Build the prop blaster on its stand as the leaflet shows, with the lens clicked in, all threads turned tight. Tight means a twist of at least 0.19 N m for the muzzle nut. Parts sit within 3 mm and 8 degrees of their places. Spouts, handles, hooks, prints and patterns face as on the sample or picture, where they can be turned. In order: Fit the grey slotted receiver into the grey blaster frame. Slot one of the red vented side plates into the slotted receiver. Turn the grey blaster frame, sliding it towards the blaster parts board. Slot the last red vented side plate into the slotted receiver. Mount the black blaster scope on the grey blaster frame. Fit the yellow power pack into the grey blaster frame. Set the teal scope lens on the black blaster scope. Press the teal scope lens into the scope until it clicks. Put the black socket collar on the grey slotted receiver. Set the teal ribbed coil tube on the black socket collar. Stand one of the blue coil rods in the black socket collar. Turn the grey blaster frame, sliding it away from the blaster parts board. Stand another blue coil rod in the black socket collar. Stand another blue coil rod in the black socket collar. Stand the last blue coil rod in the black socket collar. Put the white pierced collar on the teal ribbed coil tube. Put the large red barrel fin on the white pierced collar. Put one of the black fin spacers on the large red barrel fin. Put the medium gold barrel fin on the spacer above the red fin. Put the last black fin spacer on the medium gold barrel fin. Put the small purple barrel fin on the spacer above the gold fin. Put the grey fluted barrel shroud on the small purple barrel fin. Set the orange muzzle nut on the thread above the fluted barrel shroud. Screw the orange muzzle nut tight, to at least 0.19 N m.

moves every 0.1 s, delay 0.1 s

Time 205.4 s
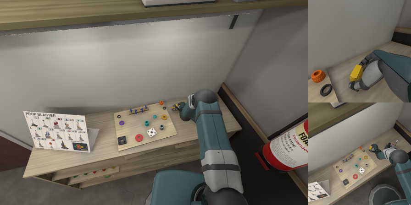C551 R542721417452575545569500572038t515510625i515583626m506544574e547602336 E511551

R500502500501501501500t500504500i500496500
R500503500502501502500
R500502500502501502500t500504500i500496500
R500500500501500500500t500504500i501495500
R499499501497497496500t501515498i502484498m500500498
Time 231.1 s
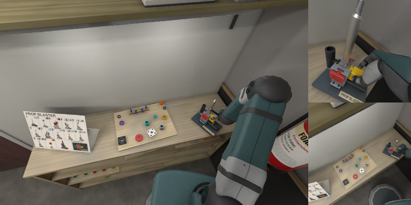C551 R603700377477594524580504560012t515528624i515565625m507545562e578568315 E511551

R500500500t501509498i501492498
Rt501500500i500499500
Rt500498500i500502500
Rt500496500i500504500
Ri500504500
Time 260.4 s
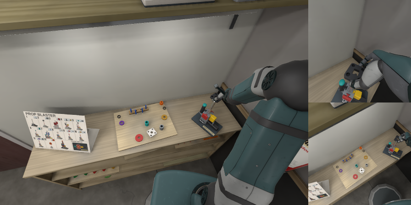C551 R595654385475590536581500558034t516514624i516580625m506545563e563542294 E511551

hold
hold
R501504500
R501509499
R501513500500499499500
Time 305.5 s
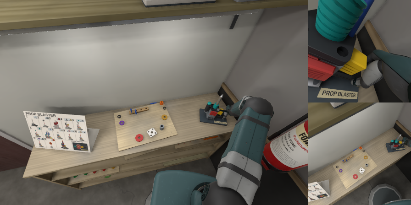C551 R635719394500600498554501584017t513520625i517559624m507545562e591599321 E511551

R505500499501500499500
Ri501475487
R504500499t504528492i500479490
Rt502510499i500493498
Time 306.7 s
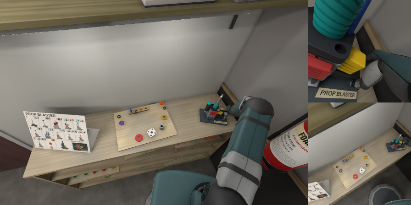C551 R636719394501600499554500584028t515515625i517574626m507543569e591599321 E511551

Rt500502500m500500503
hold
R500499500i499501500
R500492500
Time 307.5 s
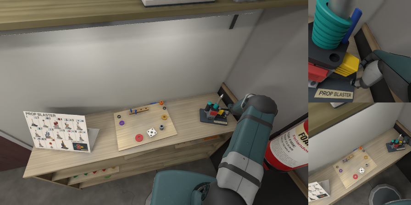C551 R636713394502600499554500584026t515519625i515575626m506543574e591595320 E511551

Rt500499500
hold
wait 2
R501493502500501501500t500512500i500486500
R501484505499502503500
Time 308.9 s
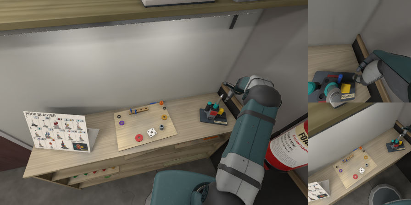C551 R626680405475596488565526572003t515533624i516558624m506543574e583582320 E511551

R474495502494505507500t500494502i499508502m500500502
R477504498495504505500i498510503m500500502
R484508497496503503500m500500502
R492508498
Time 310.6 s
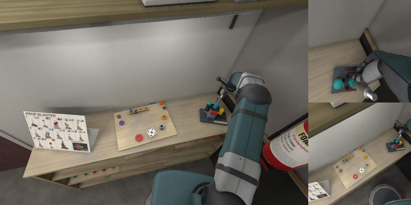C551 R612682404463591480567541562004t516533624i515561625m506544574e579584323 E511551

R501500495t499499500
R500499494t498498500
R500498495
R499496497
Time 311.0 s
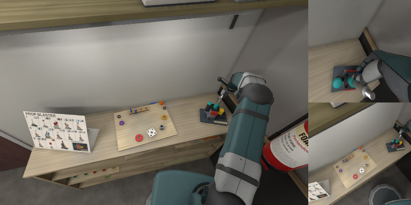C551 R613682403463591480567541561003t517534624i515561625m506544574e580582322 E511551

R499491499t496496501
R499485499t496495501
R498483498t496494501
R498484498t496493501
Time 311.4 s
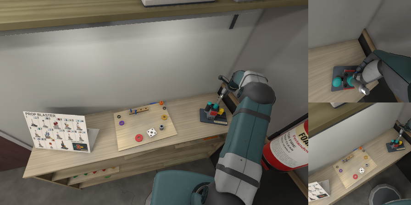C551 R613677403463591480567541561001t517536624i515561625m506544574e579580321 E511551

R498490498t496492501
Rt496491501
Rt496490501
R499499498
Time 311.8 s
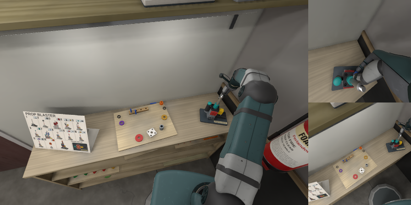C551 R613674403463591480567541561002t515535624i515561625m506544574e579578320 E511551

Rt496490501
Rt496490502
hold
hold
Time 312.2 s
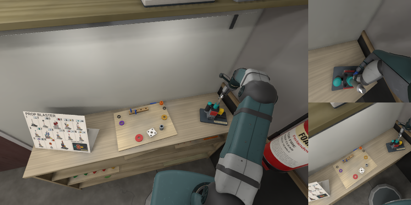C551 R613674403463591480567541561005t514532624i515561625m506544574e579578320 E511551

R499499499t498492501
R500499501
R500500502
R501500503
R501499503
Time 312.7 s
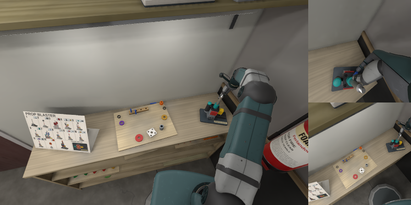C551 R613674404463591480567541561006t515531625i515561625m506544574e579579321 E511551

R501500504t498496500
R503504505
R505508506t501503499
R507510507t502506499
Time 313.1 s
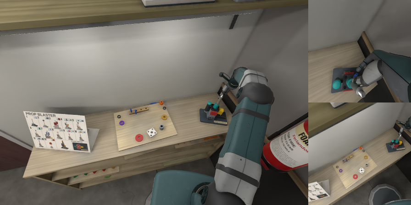C551 R614675406463591480567541562012t512525625i515561625m506544574e580582322 E511551

R507510508t502506499
R506509507500501500500
R505508505t501502500
R503505503
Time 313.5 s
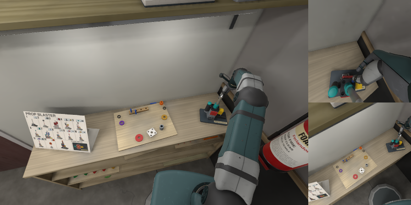C551 R617679409463591480568541561006t514531624i515561625m506544574e581590324 E511551

R501502501
hold
hold
hold
R501505501
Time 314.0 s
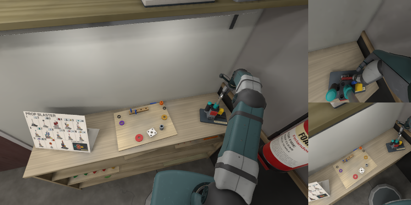C551 R618680410463591481568541561005t515532624i515561625m506544574e582592325 E511551

R501510501
R501512500
R500510499
R500505498
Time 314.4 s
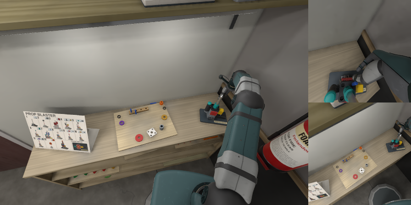C551 R618684410463591481568541561005t515532624i515561625m506544574e582595325 E511551

R500501497
R500499496
R500500495
R500500495500501500500
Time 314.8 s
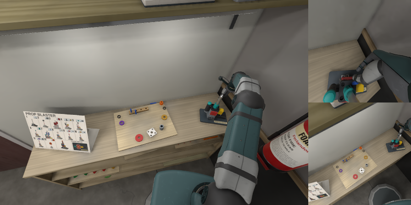C551 R618685409463591481568541561005t515532624i515561625m506544574e582594325 E511551

R501499496
R501498498
R500497499
R500491500
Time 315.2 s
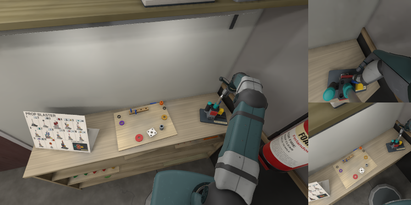C551 R618685407462591481568541560005t515532624i515561625m506544574e582592324 E511551

R500485500
R500483500
R500485500
R500492500
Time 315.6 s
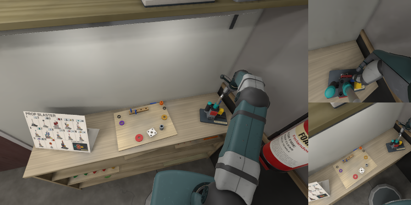C551 R618679407463591481568541560005t515532624i515561625m506544574e582588324 E511551

hold
hold
hold
hold
R504504502500498499500
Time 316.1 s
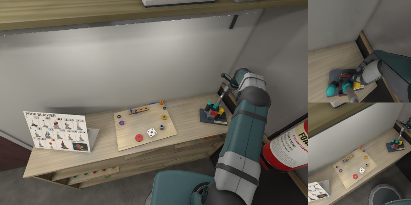C551 R618677407462591481568541560005t515532624i515561625m506544574e582587323 E511551

R509508504500496499500
R511512504499496499500
R508513503
R504513501500499499500
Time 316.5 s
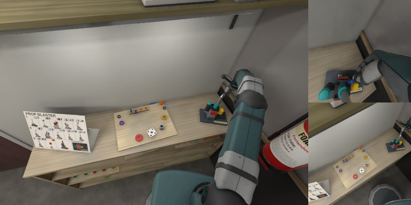C551 R621681408464591479566541563005t515532624i515561625m506544574e583593324 E511551

R501512500
R500508498
R499503498500500500500
R498499497
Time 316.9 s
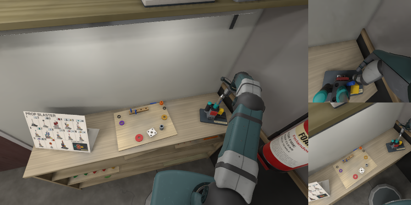C551 R622685408465591479566540564005t515532624i515561625m506544574e584597325 E511551

R497499496
R497499496
R497499497
R497500497
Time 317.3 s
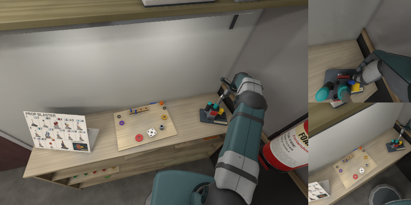C551 R621685407465591479566540564005t515532624i515561625m506544574e583594324 E511551

R498500497
hold
hold
R500500500
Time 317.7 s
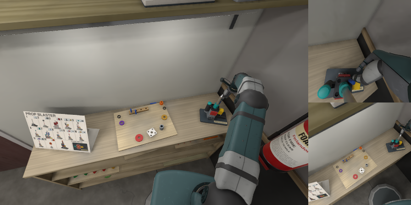C551 R620685406465591479566540564005t515532624i515561625m506544574e583592324 E511551

hold
hold
hold
hold
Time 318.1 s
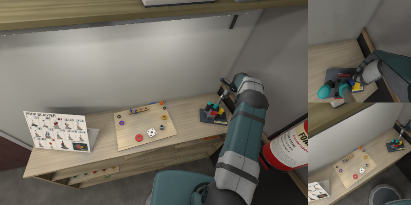C551 R620685406465591479566540564005t515532624i515561625m506544574e583592324 E511551

hold
hold
R501499502
R502497503
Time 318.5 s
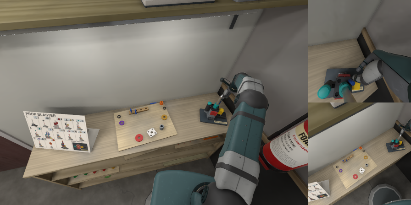C551 R620685406465591479566540564005t515532624i515561625m506544574e583592324 E511551

R502492502
R501487501
R500486500
R500489500
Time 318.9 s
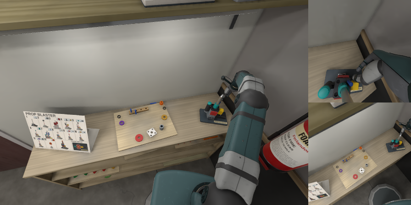C551 R621681407465591479566540564005t515532624i515561625m506544574e583592324 E511551

R500494500
hold
hold
hold
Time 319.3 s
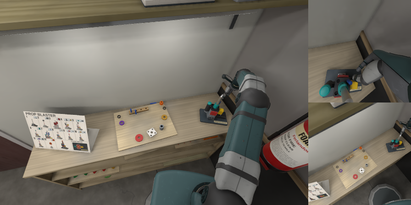C551 R621679407465591479566540564005t515532624i515561625m506544574e583590323 E511551

R492501502501498499500t500496500i499505500
R483502504501495499500
R470504507501491498500i500503500
R458507508502488497500i500501500
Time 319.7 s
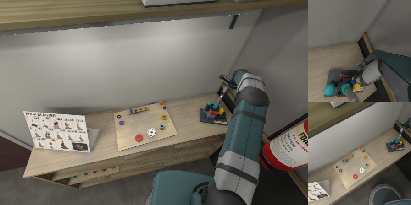C551 R616680408467592478563539567010t515529624i515565625m506544574e581588324 E511551

R447508508503486497500
R439509506504484497500
R435510503504483496500
R434510500504483496500
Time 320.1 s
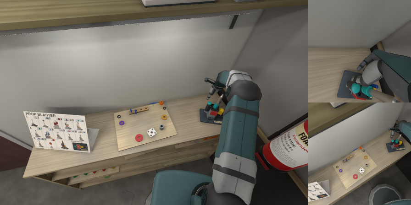C551 R594683411477594476548533581011t515528624i515565625m506544574e571582326 E511551

R434509498504483497500
R435509496504483497500
R435510496504483497500
R434510496504482497500
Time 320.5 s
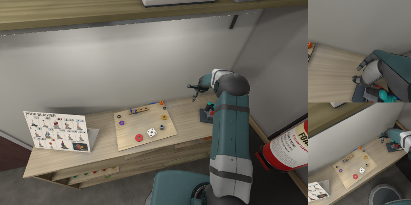C551 R567688410488597477527525593011t515528624i515565625m506544574e559575326 E511551

R434510496504482497500
R434509496504482497500
R434509496504482497500
R434510495505483498500
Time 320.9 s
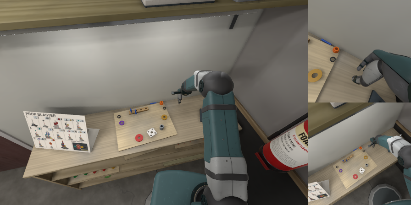C551 R540692409498598481502519598011t515528624i515565625m506544574e546573327 E511551

R434510495505483498500
R434510495505482498500
R434510495505482498500
R434510495505483498500
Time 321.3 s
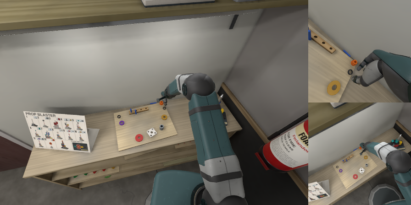C551 R513696407506599489477512597011t515528624i515565625m506544574e532575327 E511551

R434510494506483498500
R435510494506484498500
R435509494506484499500
R437510494506484499500
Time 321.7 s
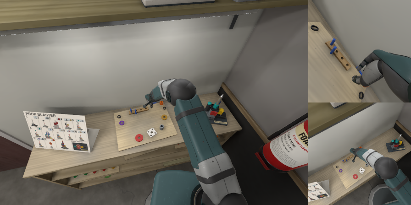C551 R486700405511599499454506589011t515528624i515565625m506544574e519581326 E511551

R444509495505486499500
R453508495504489499500
R465505496503492500500
R477503497502495500500
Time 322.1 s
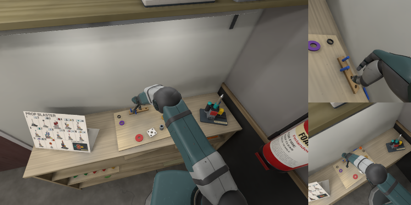C551 R464704404512599508438501578011t515528624i515565625m506544574e508588324 E511551

R489502498
R496500499
hold
hold
hold
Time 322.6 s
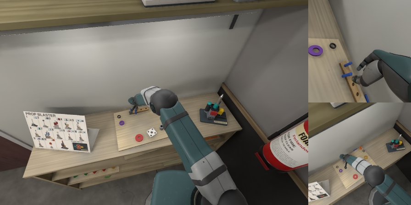C551 R460705404512599510436500577011t515528624i515565625m506544574e505590323 E511551

R499509500
R498518499501499500500
R498520499
R499515500500500500500
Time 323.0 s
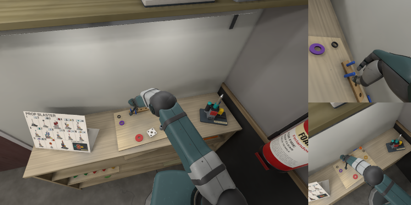C551 R459709403512599510435500576011t515528624i515565625m506544574e504593324 E511551

R501509500
hold
R500500500
hold
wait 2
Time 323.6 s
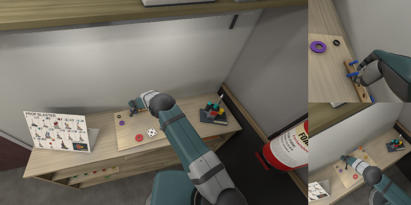C551 R459713403512599510435500576011t515528624i515565625m506544574e504597325 E511551

Rt500505500i500496500
hold
Rt500505500i500496500
Rt500504500i500496500
Rt500504500i500496500
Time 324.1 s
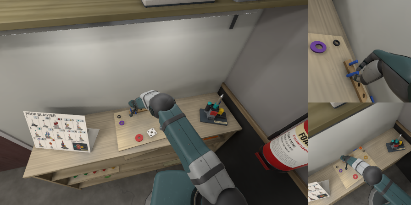C551 R459713403512599510435500576004t515533624i515561625m506543574e504597325 E511551

Rt500504500i500495500
Rt501500500i500499500
Rt501505498i501495498m500500499
Rt501510496i502490496m500500497
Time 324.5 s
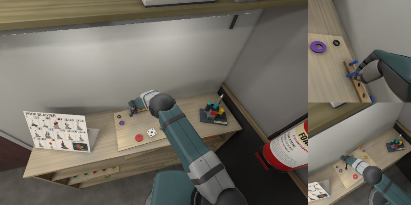C551 R459712403512599510435500576001t515535625i516558626m506543574e504597325 E511551

Rt501513495i502488495
Rt501512496i502489496m500500497
Rm500500497
Rm500500497
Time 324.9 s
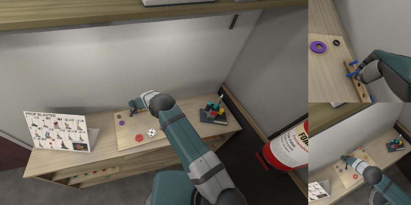C551 R459713403512599510435500576000t515536624i516557625m506544570e504597325 E511551

Rm500500497
hold
Rm500500497
hold
R501496500m500500497
R501489500
